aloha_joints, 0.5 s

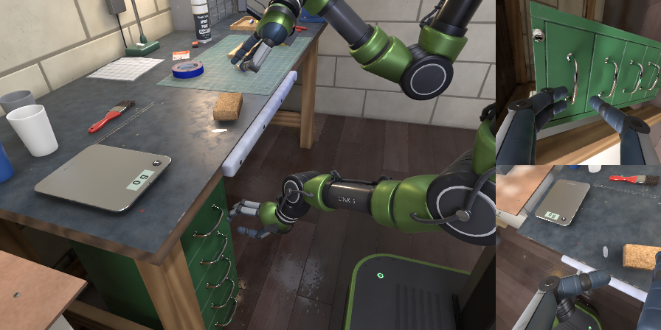R joints -14 9 124 55 -100 89, 517 13 451, 49 38 -78, 50 -86 -11, 59, tips 0 27 116, 12 103 128, -12 103 128. L joints -30 1 65 -17 -45 40, 548 50 69, 91 0 -42, -42 0 -91, 32, tips 0 25 146, 12 -24 146, -12 -24 146. Torso joints 531. Camera 270 587 691, 32 -74 -59, -93 -35 -7
[-0.525, 0.012, 1.138, -0.305, -0.786, 0.698, 0.25, 0.000, 0.025, 0.146, 0.012, -0.024, 0.146, -0.012, -0.024, 0.146, -0.239, 0.159, 2.167, 0.966, -1.749, 1.553, 0.47, 0.000, 0.027, 0.116, 0.012, 0.103, 0.128, -0.012, 0.103, 0.128, 0.531]

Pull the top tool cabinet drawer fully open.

[-0.442, 0.267, 0.710, -0.323, -0.604, 0.670, 0.25, 0.000, 0.025, 0.146, 0.012, -0.024, 0.146, -0.012, -0.024, 0.146, -0.239, 0.157, 2.170, 0.966, -1.749, 1.553, 0.47, 0.000, 0.027, 0.116, 0.012, 0.103, 0.129, -0.012, 0.103, 0.129, 0.531]
